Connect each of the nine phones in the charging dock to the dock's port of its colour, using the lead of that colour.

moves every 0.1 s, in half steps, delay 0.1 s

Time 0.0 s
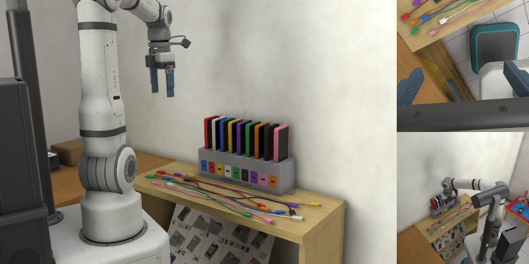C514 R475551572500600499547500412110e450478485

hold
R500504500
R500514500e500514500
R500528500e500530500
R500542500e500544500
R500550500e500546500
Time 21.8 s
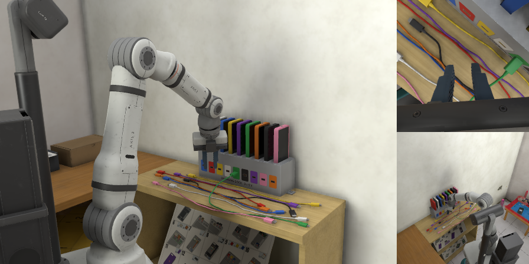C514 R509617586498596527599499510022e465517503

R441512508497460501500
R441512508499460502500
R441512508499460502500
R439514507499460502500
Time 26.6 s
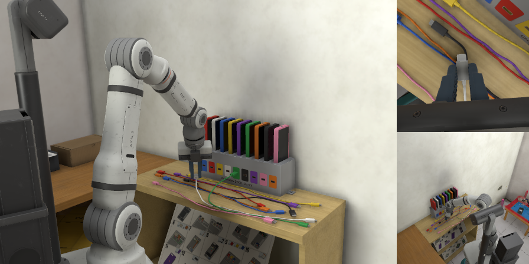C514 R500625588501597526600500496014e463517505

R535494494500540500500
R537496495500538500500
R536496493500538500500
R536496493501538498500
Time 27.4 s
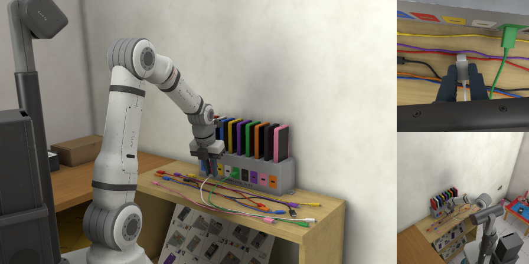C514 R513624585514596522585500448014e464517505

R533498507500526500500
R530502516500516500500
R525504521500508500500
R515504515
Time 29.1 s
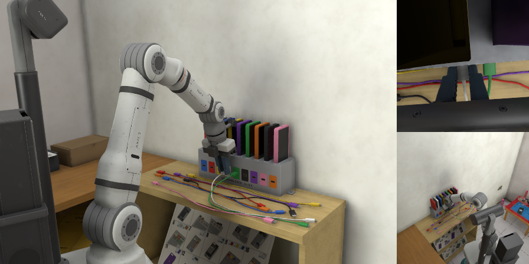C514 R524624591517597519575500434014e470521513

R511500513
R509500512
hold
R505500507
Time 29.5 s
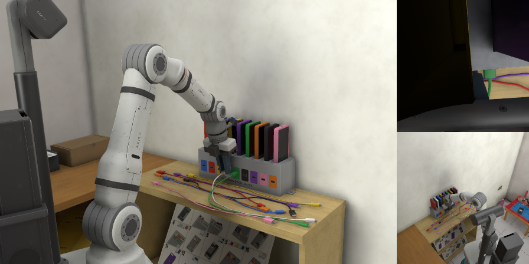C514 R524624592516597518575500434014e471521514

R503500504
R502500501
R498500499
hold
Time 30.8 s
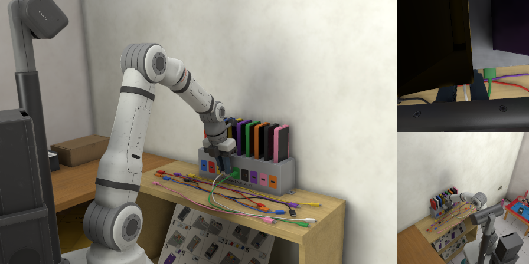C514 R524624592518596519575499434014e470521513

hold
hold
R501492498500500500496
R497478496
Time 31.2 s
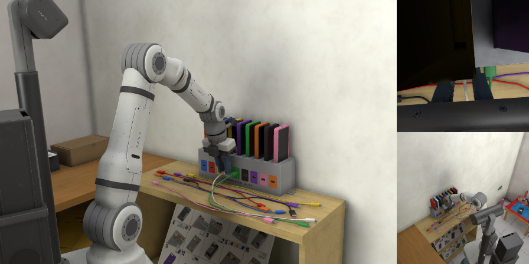C514 R523624591517597519575500434018e470521513

R494470494501494498500
R491472495499484497500
R488480498498472499500
R482488504498464499500
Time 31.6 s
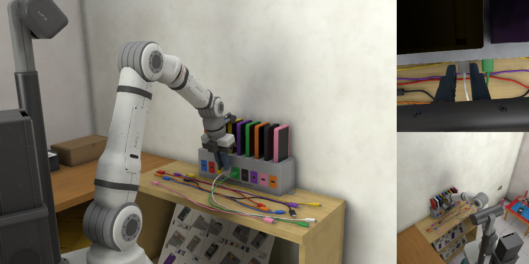C514 R522619591517596520579499439017e468519510

R477492508497460498500
R473494512497458498500
R468496517497458498500
R463498518497458501500
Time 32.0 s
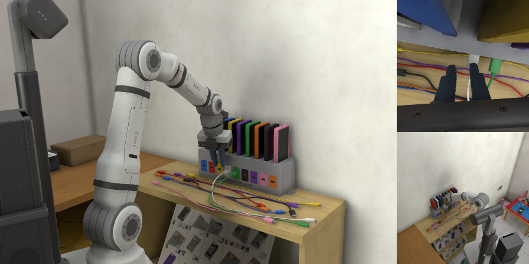C514 R518617592513597522592497460017e467519509

R456500521497458501500
R454502525497458501500
R451506527497458501500
R446506527497458501500
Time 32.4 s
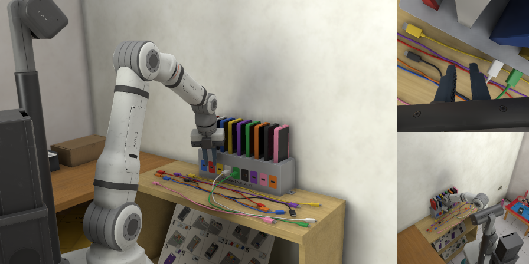C514 R509617597505597523600497492017e466519511

R443508528497458501500
R441508529498458499500
R438510530497458501500
R435510530497458501500
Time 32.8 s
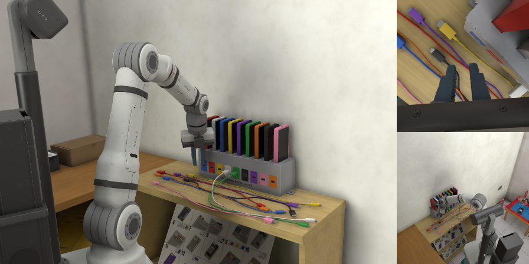C514 R499619602499598522598497518017e465520514

R435510530497458501500
R435512530497458501500
R435510530497458501500
R435512530497458501500
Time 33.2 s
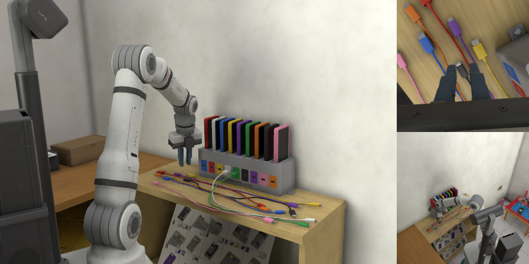C514 R486621608493598518589498545017e463522519

R433510529498458499500
R434510528498458499500
R437510527497460501500
R440510526497460501500
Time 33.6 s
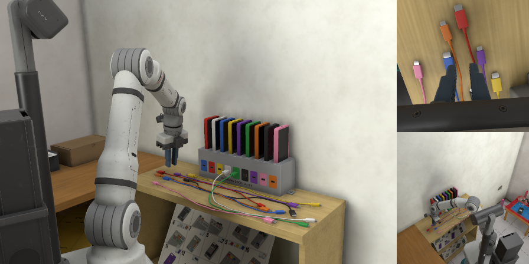C514 R472623615488598513570499572017e460525527

R448508524497466501500
R459504516499474502500
R477502508499486502500
R492500502500494500500
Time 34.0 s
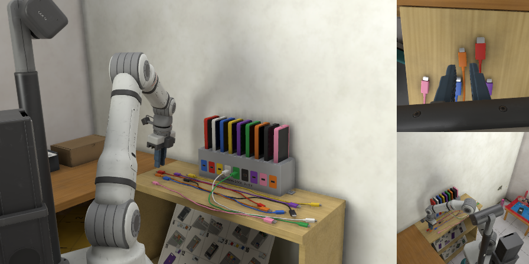C514 R463625619485599509554500584017e458527531

hold
R500500500
hold
R500502500
R503514499500504500500
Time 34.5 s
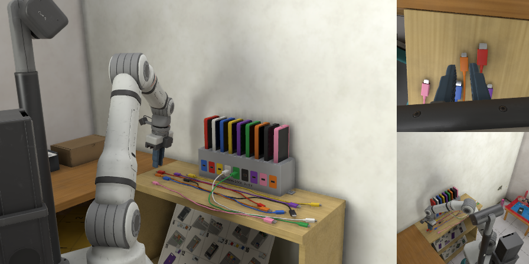C514 R462625619485599509551500586017e457527532

R503528499500508500500
R503536499500510500500
R503536499500508500500
R503530499
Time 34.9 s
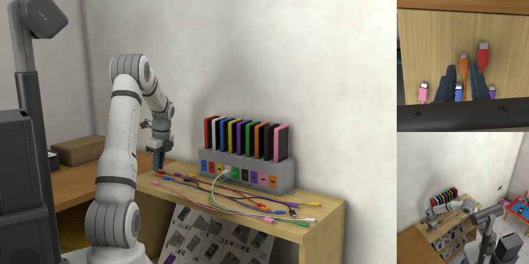C514 R462629619486599509555500584017e458528533

R500524500
R500514500
hold
hold
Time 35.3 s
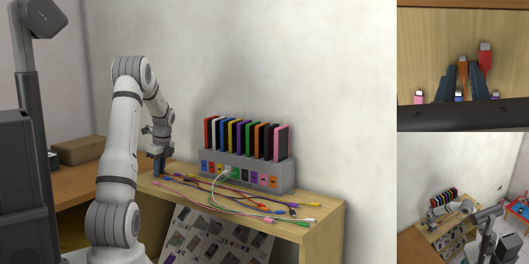C514 R463634619486599509557500582017e458530535

R500500500
R500500500500500500482
hold
hold
hold
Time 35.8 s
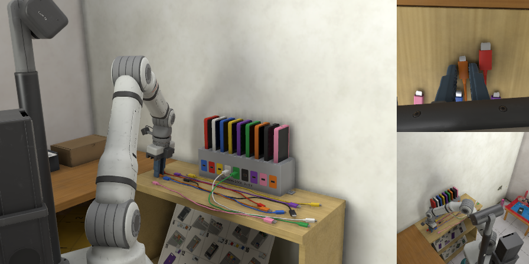C514 R463634619486599510557500582012e458530535

hold
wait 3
R501486498
R504468497
R506440494
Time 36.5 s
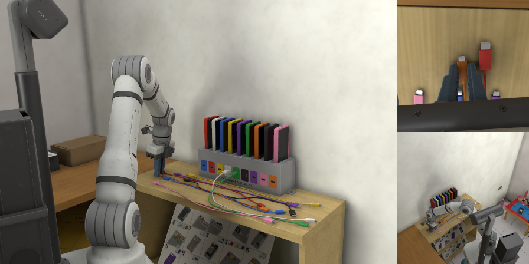C514 R463633619486599509557500582011e458529535

R507426488
R495436468498496499500
R479462452498492499500
R470500451500490500500
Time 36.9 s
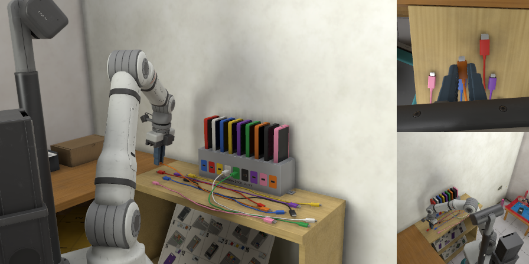C514 R463621615486599509555500583011e457525528

R473528462500492500500
R483552481
R488560498
R491556504
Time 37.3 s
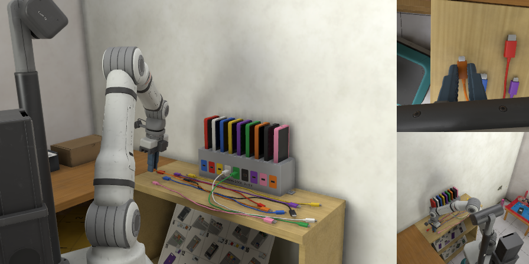C514 R458628608486599508552500586011e455524525

R494544503
R496522503
hold
hold
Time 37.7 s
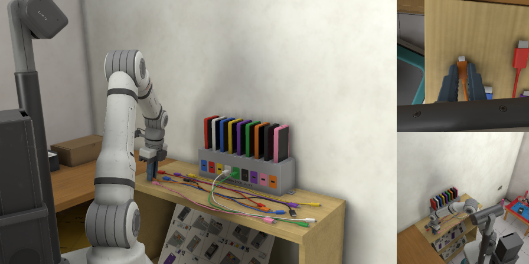C514 R457634609486599508552500586011e455525528

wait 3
R503500499
hold
R502500501
hold
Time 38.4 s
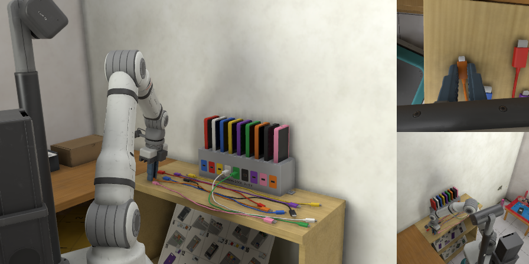C514 R457634609486599508552500586011e455525528

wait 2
R495498502
R488498505
R484500507
R486500508
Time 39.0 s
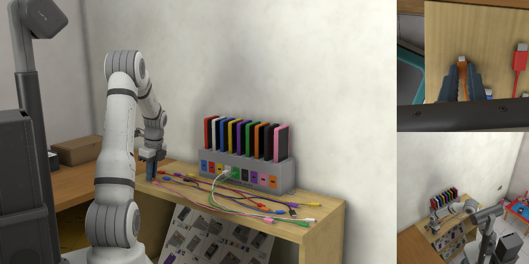C514 R455634610486599508552500586011e455526529

hold
hold
R498500499
hold
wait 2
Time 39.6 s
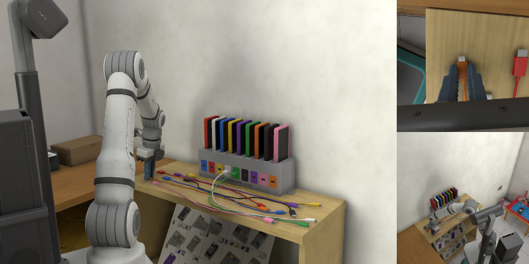C514 R454634611486599508552500586011e454526529

R500500500500500500510
R500500500500500500507
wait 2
R500496500
R500486500
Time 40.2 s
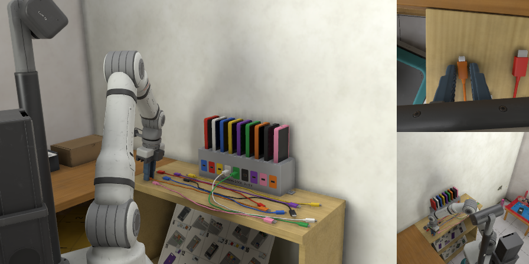C514 R454634611486599508552500586018e454526529

R502472501500500500507
R511464501497498498500
R524464502492498493500
R553472507487498486500
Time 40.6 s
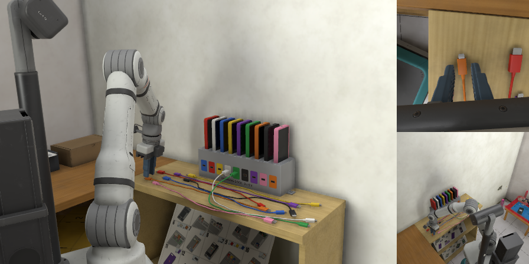C514 R455629611487599507551501586025e454525527

R583480507485498478500
R604488507484498471500
R609492505483496468500
R609496505484496466500
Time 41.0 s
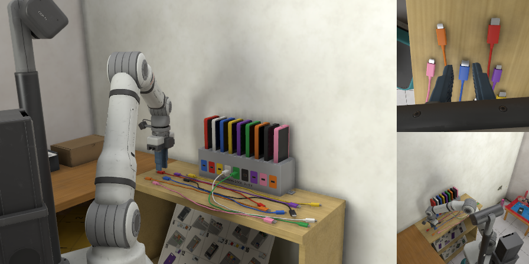C514 R472625612502600497550502587025e458528532

R605500505485498469500
R581498506490498476500
R554498505495498484500
R526498503498498492500
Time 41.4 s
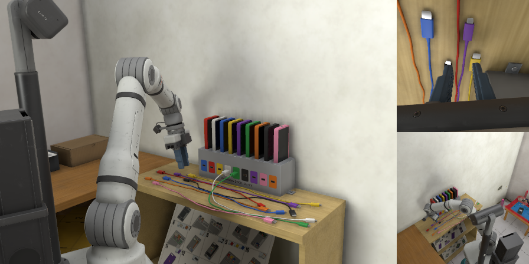C514 R490625613520597488548501587025e461531537

hold
hold
hold
hold
hold
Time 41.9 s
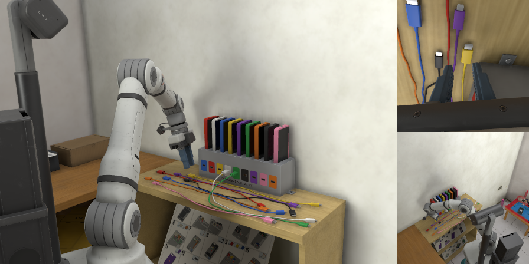C514 R492624613522597487548500588025e461532537

R503514502
R507528504
R508538507500498500500
R506534506
R503530502
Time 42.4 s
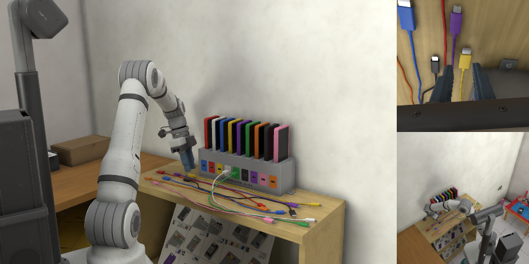C514 R493630614522597488547500588025e462534540

R502524501
R500514500
R500506500
R500506500500500500474
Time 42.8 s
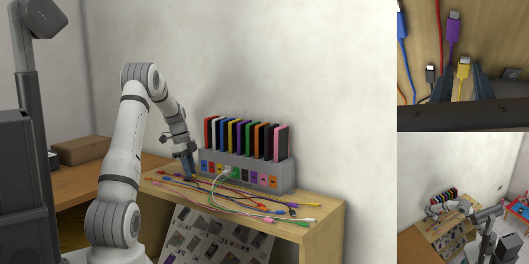C514 R494634614523597488547500588025e463535541

hold
hold
hold
hold
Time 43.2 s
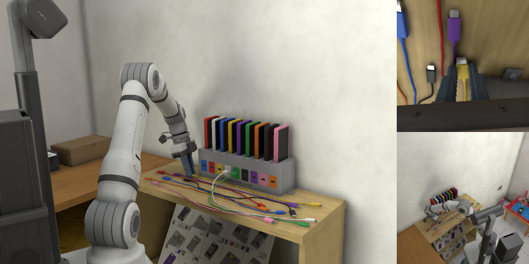C514 R494634614523597487547500588015e463535541

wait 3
R497492501500498500500
R488480500500496500500
R461476501500492500500
R431484501500488500500
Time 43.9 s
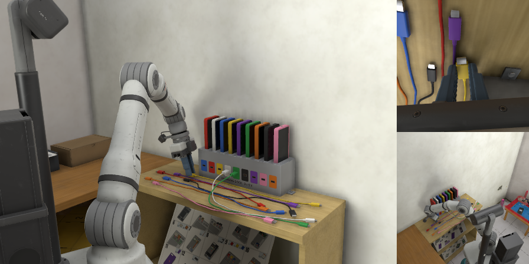C514 R493632614523597488546501589014e462534541

R412496502500484500500
R415504501500484500500
R441512499500488500500
R470520500
